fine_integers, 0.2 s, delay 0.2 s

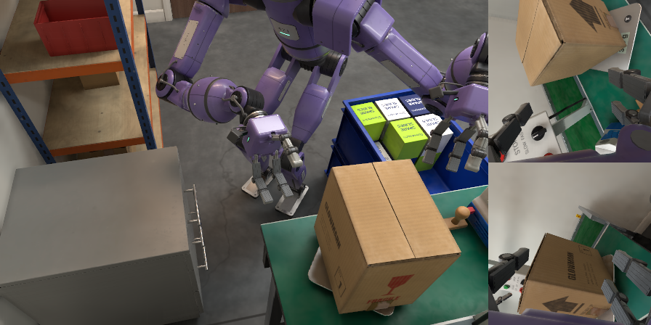R 588 300 352, 57 81 -13, 5 -20 -98, 128. L 407 578 412, 74 13 -65, -60 -28 -75, 128. Camera 1045 485 1010, -53 -35 -77, -55 83 1
58792,30042,35215,-16918,3935,-5663,12800,40723,57841,41208,-19841,13857,-7814,12771

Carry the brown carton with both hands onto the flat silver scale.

done
